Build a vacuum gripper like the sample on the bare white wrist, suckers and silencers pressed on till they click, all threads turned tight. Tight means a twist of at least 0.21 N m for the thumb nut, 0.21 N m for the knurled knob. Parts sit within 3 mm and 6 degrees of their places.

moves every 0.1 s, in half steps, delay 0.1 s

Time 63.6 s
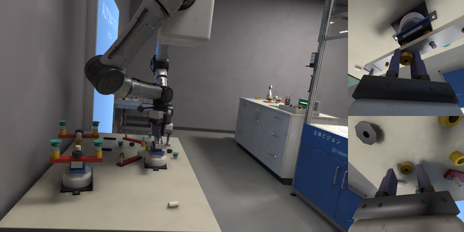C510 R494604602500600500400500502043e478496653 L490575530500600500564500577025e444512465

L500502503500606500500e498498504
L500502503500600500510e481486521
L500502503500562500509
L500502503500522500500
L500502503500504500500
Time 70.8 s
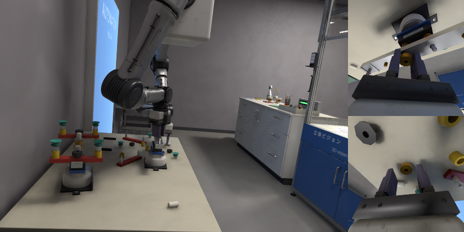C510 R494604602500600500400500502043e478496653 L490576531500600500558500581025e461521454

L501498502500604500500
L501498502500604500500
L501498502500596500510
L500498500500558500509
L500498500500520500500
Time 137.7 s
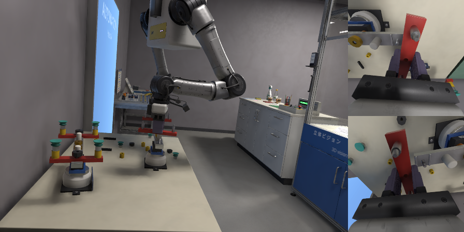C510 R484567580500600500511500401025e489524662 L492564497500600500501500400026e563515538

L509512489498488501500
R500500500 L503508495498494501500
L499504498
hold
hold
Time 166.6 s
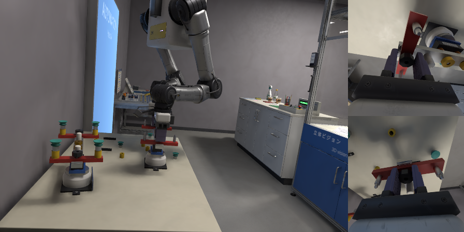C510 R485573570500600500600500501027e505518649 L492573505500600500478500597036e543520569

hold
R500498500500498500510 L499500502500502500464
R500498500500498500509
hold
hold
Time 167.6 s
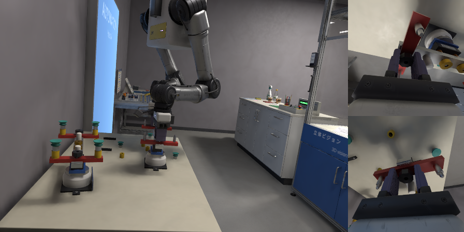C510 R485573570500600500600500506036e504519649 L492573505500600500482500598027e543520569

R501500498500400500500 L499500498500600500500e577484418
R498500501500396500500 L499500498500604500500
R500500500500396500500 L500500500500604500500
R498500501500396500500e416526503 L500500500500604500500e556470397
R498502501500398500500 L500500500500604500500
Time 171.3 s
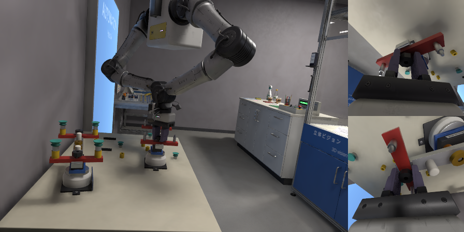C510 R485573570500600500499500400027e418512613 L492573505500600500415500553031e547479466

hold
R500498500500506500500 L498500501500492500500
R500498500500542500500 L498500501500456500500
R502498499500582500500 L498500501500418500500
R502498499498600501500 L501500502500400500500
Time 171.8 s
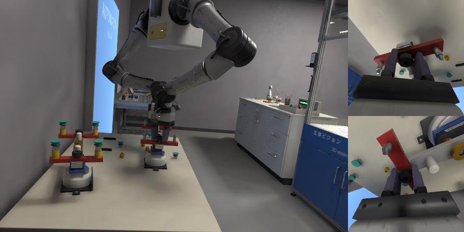C510 R485573570500600500468500405027e421516618 L492573505500600500403500523036e548480468

R502498499498604501500 L500500500500396500500
R500498500498604501500 L500500500500396500500
R500498500498604501500e552530554 L500502500500398500500e528518527
R500498500498604501500 L500500500500398500500
R500498500498604501500 L501500502500396500500
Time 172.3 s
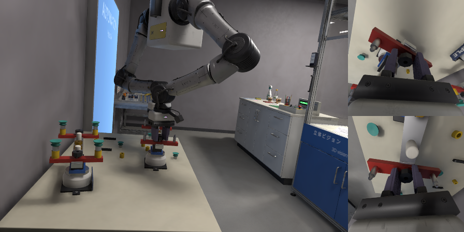C510 R485573570500600500407500465027e431524631 L492573505500600500421501439036e553483472

R500498500498604501500 L500500500498396501500
R500498500498604501500e566516542 L500502500498396501500
R500498500498604501500 L498500501500398500500
R500498500498604501500 L498500501500398500500
R500498500500604500500e577506530 L500500500500396500500
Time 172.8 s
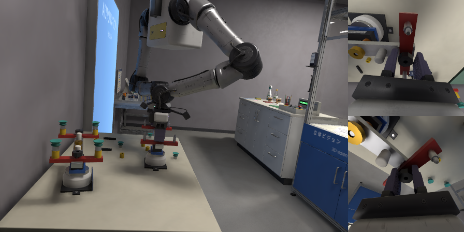C510 R485573570500600500419500558027e450529643 L492572505500600500506500400036e561489482

R500498500500604500500 L501502502498396501500
R500498500500604500500 L498500501498398501500
R500498500500604500500e582492517 L498500501500398500500
R500498500500604500500 L500500500500398500500
R500498500500604500500 L501502502498398501500
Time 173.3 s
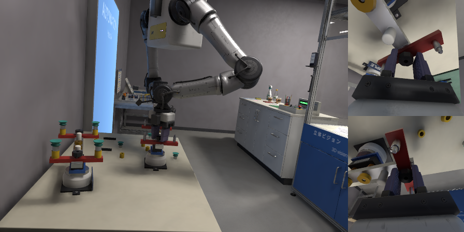C510 R485573570500600500503500600027e472529650 L492572505500600501587500450036e569499502

R500498500500604500500e582480504 L500500500498398501500
R500498500500602500500 L498500501500396500500
R500498500500602500500e579474494 L498500501500396500500
R500498500500604500500 L499502502498398501500
R501498502500604500500e573468486 L498500501498398501500
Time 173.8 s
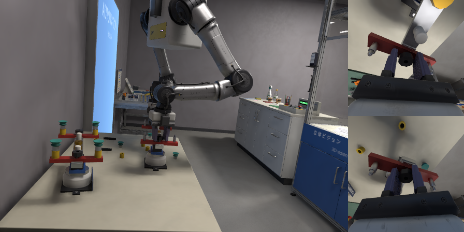C510 R485573570500600500585500553027e494523651 L492573505500600501589500545036e568510530

R501498502500596500500e545478490 L498500501500406500500
R501498502500560500500 L498500501500442500500
Re504498499 L499500502499480498500
L500500500
R501496502500498500510 L498500501498500501464
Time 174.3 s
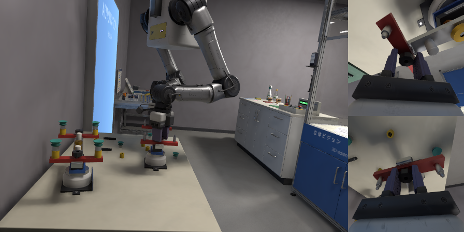C510 R485573570500600500600500499027e505519649 L492573505501600500552499585036e560516549

R501496502500498500509
hold
hold
hold
hold
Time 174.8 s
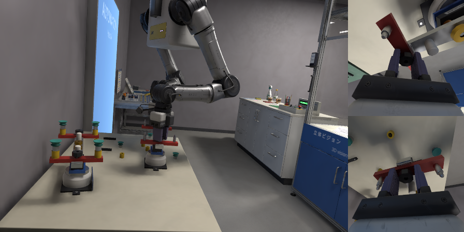C510 R485573570500600500600500499036e505518649 L492572505500600500552500586027e560516550

R499500498500492500500 L498500501500508500500
R499500498500456500500e492504500 L498500501500544500500
R499500498500418500500 L498500501500584500500
R499500498500400500500 L498500501500602500500
R496502501500396500500e422532511 L498500501500604500500
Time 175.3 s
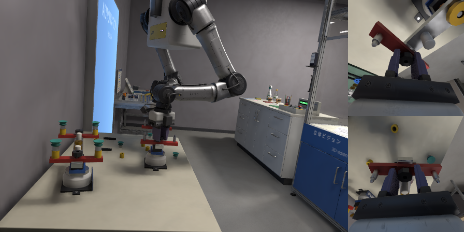C510 R486573569500600500592500540036e501520650 L492572505500600500582500557027e564513541

R499500502500396500500 L498500501500604500500
R498500501500398500500e416526503 L498500501500602500500
R498500501500398500500 L500500500500602500500
R498500501502396499500e414518491 L501500502500602500500
R501500502502396499500 L501500502500604500500
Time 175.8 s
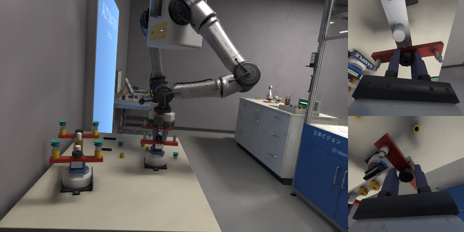C510 R485573570499600500517500598036e480527651 L492573505500600500593500463027e570503512

R498500501500398500500e414510483 L501500502499604498500
R501500502499398498500 L500500500499602498500
R500500500501398498500 L500500500499602498500
R500500500502396499500e420496468 L502500499499604498500
R499500498500396500500 L502500499499604498500
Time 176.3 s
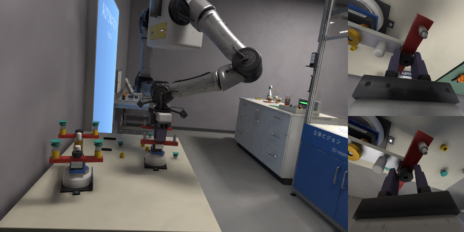C510 R485573570500600500428500569036e457530647 L492573505499600500520500402027e565492488

R500500500500398500500 L502500499499602498500
R502500499501398498500e428486458 L502500499499602498500
R499500498501398498500 L502500499499602498500
R499498498500398500500 L501500498499604498500
R502498499500396500500 L501500498498604499500
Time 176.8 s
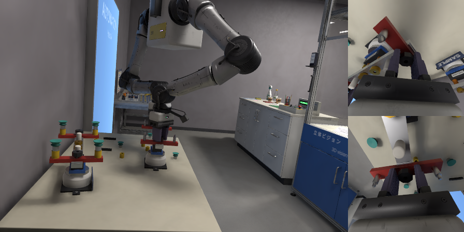C510 R485573570500600500402500479036e437526636 L492573505500600500430500428027e556485475

R502500499500396500500e441468444 L501500498498602499500
R501500498502398499500 L501500498498602499500
R499500498502398499500 L499500498498604501500
R501498498499396498500 L499500498498604501500
R500498500499404498500 L499500498498596501500
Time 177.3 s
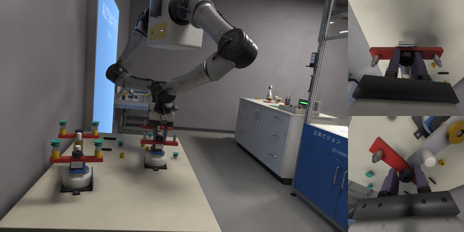C510 R485573570500600499474499404036e420516618 L492573505500600500404500528027e548480467

R500500500502442499500 L499500498498560501500
R502500499502480499500
hold
R500500500500500500464 L499498498498500501510
L499498498498500501509
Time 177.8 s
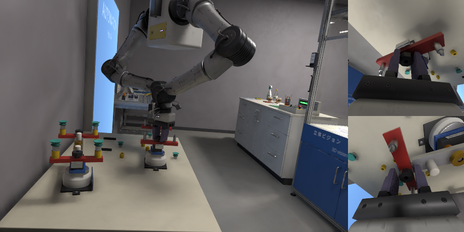C510 R485573570500600500500500400036e418513613 L492573505500600500415500553027e546479466

hold
hold
hold
L496502501
R500500500500508500500 L498502501500492500500
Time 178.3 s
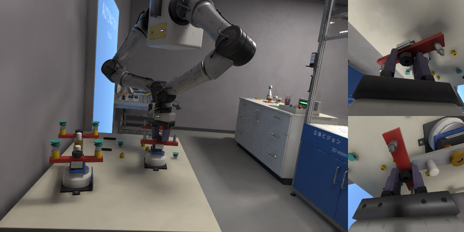C510 R485573570500600500500500400027e418513613 L493572505500600500415500553037e547479466

R500500500500542500500 L498500501500456500500
R500500500500578500500 L500500500500418500500
R500500500500596500500e535534552 L500500500500400500500
R500500500500600500500 L500500500500396500500
R500500500500600500500 L498500501500396500500
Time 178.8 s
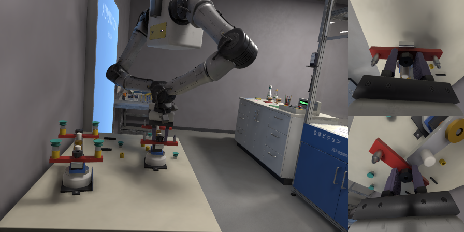C510 R485573570500600500436500423027e425520625 L492573505500600500401500484036e550481469

R500500500500598500500 L500500500500396500500e528518525
R500500500500598500500 L500500500500398500500
R500500500500598500500 L501500502500398500500
R500500500500598500500e557518542 L498500501498396501500
R500500500500598500500 L500502500498396501500
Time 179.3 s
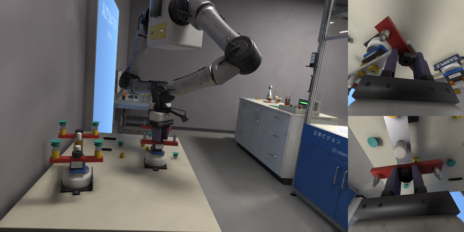C510 R485573570500600500400500496027e437527636 L492572505500600500450501413036e556485475

R500500500500598500500 L500502500500398500500
R500498500500598500500 L500500500500398500500
R500498500500598500500e569506532 L500500500498396501500
R500498500500598500500 L498500501498396501500
R500498500500598500500 L498500501500398500500
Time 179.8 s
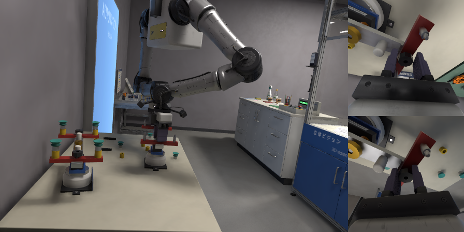C510 R485573570500600500437500578027e456530646 L492573505500600500545500411036e564492488

R500498500500598500500e576496520 L500500500500398500500
R500498500500598500500 L500502500500398500500
R500498500500598500500 L499502502498398501500
R500498500500600500500e579484507 L500500500498396501500
R500498500500594500500 L500500500500396500500
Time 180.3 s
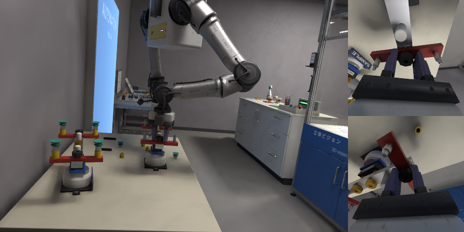C510 R485573570500600500534500594027e481527651 L492573505500600500600500497036e570505517

R500498500500558500500 L498500501500398500500
R500498500500522500500 L499500502498398501500
L498500501498398501500
L498500501500406500500
L499500502500442500500
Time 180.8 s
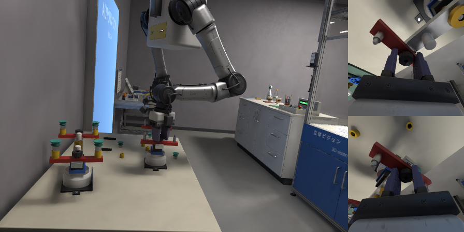C510 R485573570500600500556500583027e487526651 L493572505500600500566500575036e565513541

R500498500500504500500 L499500502498480499500
hold
hold
R500498500500504500513 L500502500500500500464
hold
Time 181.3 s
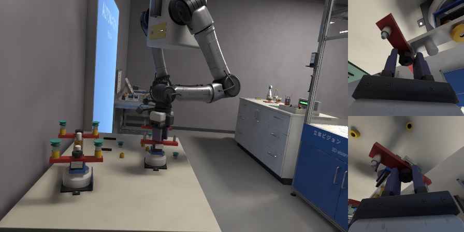C510 R485573570500600500556500583027e487526651 L492572505500600500552500585036e560516549

hold
hold
hold
hold
R500496500 L500498500500508500500
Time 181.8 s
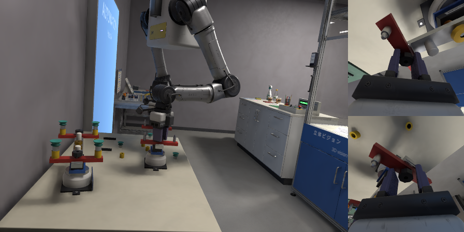C510 R485573570500600500557500582040e488525651 L492573505500600500552500586027e560516549

R500478500500498500500 L498498501500544500500e526488451
R500456500500494500500 L498498501500580500500
R498434499500486500497e493502496 L498498501502598499500
R488426503500476500500e479506493 L498498501502600499500
R460452513500464500500e453512503 L498498501502600499500
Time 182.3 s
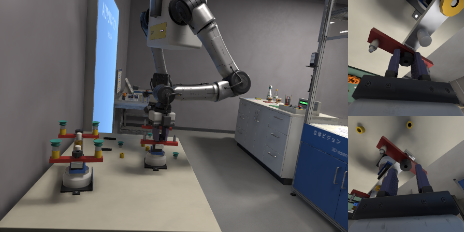C510 R485561570500600500551500586040e487526651 L492573505500600499591500541027e567511534

R432488523500456500500e428516516 L500498500502600499500
R412518529501454502500e412514527 L500498500502600499500
R409538532502458499500e408510534 L500498500502600499500
R409548532502460499500 L500498500499600498500
R409552530500460500500 L500498500499598498500
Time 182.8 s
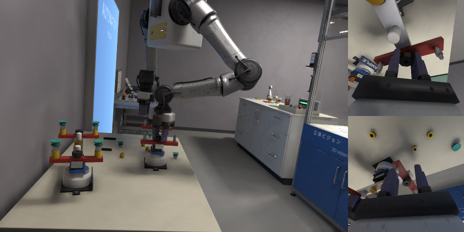C510 R465563577500600500514500599037e468529656 L492573505499600500586500449027e570500506

R411552529500462500500 L500498500499600498500
R411552531500462500500 L500498500499600498500
R411552531500462500500 L500498500499600498500
R411550531500462500500 L500498500499600498500
R411550529500462500500e424478524 L502498499499600498500
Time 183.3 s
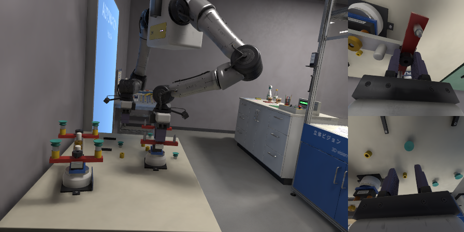C510 R440577585500600500477500597037e446527666 L492573505499600500509500400027e563490485

R413550531500462500500e426476519 L502498499499600498500
R413552531500462500500 L502498499498600499500
R415552530500462500500 L501498498498600499500
R414554528500462500500 L501498498498600499500
R420556527500464500500 L501498498498594501500
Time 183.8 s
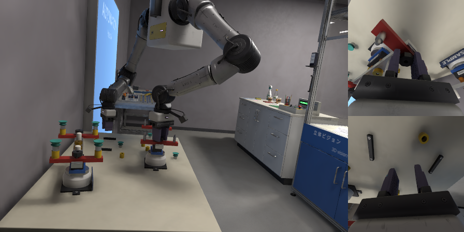C510 R416591593500600500443500582037e428521670 L492573505500600500424500434027e555484474

R439552519500472500500 L499498498500560500500
R460544513500480500500 L499498498500524500500
R479530506498488501500
R492514502
R500506500
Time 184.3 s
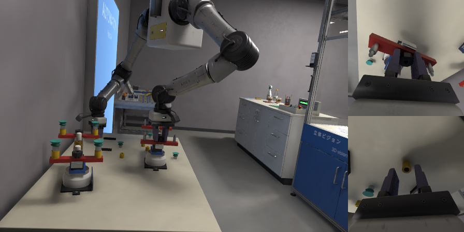C510 R404603597500600500428500569037e420518668 L492573505500600500407500463027e552482471

hold
hold
hold
L499498498500504500513
hold
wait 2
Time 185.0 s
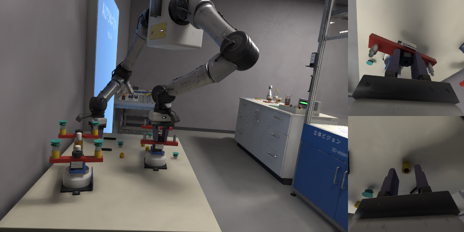C510 R404603597500600500428500569037e420519667 L492573505500600500407500464029e551482470

hold
L501500502
L501490502
L500470500
L497460505498496499500
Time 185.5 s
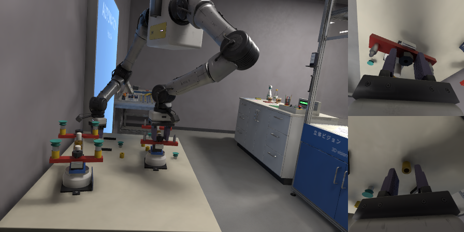C510 R404604597500600500428500569037e420519667 L492572505500600500406500466040e551481470

L494462516495494497497
L487470541491488496500
L474474572488480495500
L466480593485476492500
L465484599483476490500
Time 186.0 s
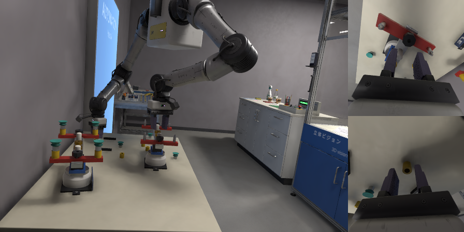C510 R404604597500600500428500569037e420519667 L488562516504600493411500455037e549493477

L465484599483476490500
L467484597485474490500
L471488583487478491500
L482492555492486492500
L491494534495492495500e469526531
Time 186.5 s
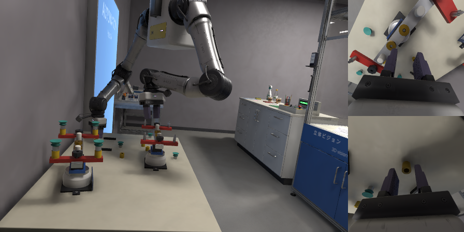C510 R404603597500600500428500569037e420519667 L480558540514597482422500437037e538514498

L488496530497494497500e448514498
L484496533497492497500e400496453
L489496528495492495500e381484438
L492496525495492495500e390484456
L490494544496488493500e372488482
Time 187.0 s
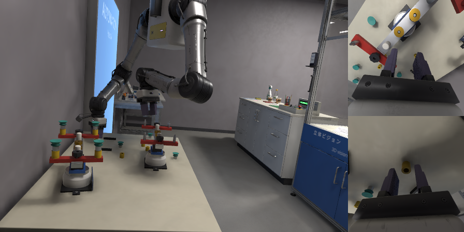C510 R404603597499600500428500569037e420519667 L477556549520595478427499431037e513516493

L480490564495482489500e350490507
L473490574492480488500e351492533
L472494587489476484500e370498563
L473504595489472482500e392502582
L472528593488468480500e414500584
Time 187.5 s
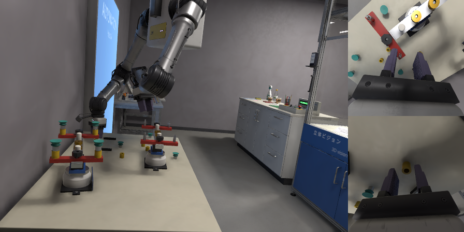C510 R404603597500600500428500569037e420519668 L472555566532591475439499421037e482515500

L478554579490466478500e431496573
L488580553492468479500e447492554
L495596528493472481500e476500542
L499604511495474483500e506514538
L504606505498476484500
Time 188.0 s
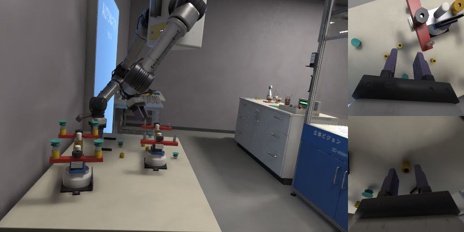C510 R404603597500600500428500569037e420519667 L467571583555580478464499407037e466514518

L505606503498478486500
L511596501499480488500
L520574498497484490500
L532548495498490494500
L544522494
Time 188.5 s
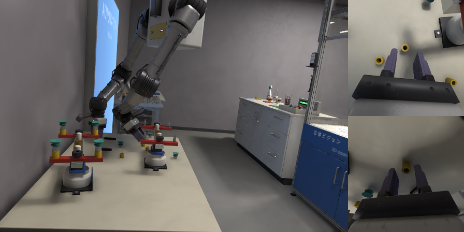C510 R404603597500600500428500569037e420518667 L469597584569571488483500401037e472520530

L547506491
L533500493
L514500498
L504500501
hold
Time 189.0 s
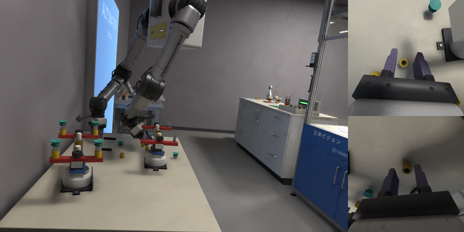C510 R404603597500600500428500569037e420518667 L478600583570571489484500401037e478522528

hold
hold
L498510501
L496522499
L496526501
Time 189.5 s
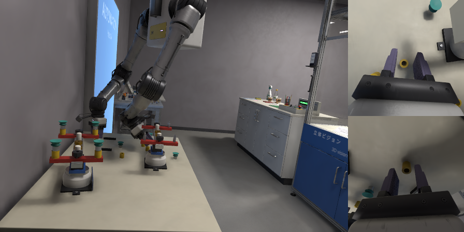C510 R404603597500600500428500569037e420518667 L479601583570571489484500401037e478522528

L498524501
L500518500
L500510500
hold
hold
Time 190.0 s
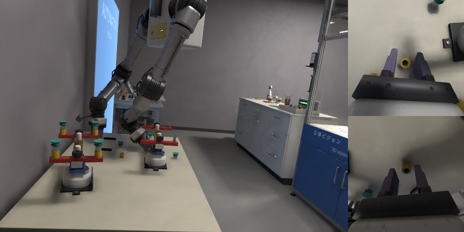C510 R404603597500600500428500569037e420518667 L478607583570571489484500401037e478523533

L500500500500500500463
hold
hold
hold
hold
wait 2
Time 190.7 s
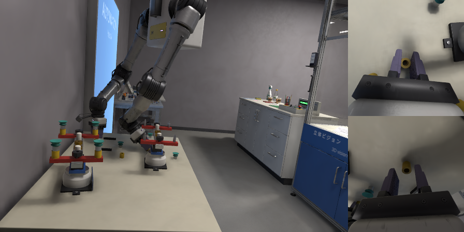C510 R404603597500600500428500569037e420518667 L478607583570571489484500401020e478523533

hold
R500502500 L500496500
R498512501 L500476500e492496479
R498522499 L496458499
R498526499 L477456500
R498524501 L460466507
